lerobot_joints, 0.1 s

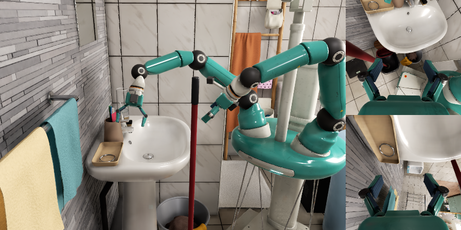R joints 22 37 60 4 57 -75, 642 -416 148, 43 20 -88, -69 70 -18, 96. L joints -33 30 97 26 39 127, 456 -145 218, 9 -67 -73, -93 -32 18, 96. Torso joints 516. Camera 1302 481 604, -67 -65 -35, -70 72 1
{"right_j1.pos": 21.8, "right_j2.pos": 36.9, "right_j3.pos": 59.7, "right_j4.pos": 4.1, "right_j5.pos": 57.0, "right_j6.pos": -75.3, "right_grip.pos": 100, "left_j1.pos": -33.1, "left_j2.pos": 30.0, "left_j3.pos": 97.0, "left_j4.pos": 25.7, "left_j5.pos": 38.7, "left_j6.pos": 126.6, "left_grip.pos": 100, "t1.pos": 515.7}

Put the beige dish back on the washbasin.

{"done": true}
